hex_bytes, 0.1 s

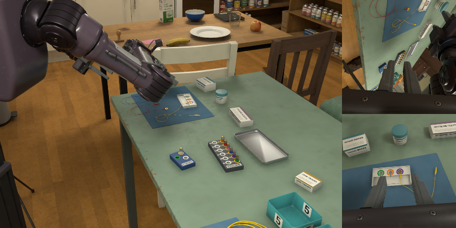R -1 611 1413, 74 65 17, 23 0 -97, 40. L -245 558 1350, 80 55 -25, 60 -70 38, 14. Camera 731, -1 48 88, 100 2 0

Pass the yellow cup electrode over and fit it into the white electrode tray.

8097FC7EB800800800A1C800800800800800800DFF
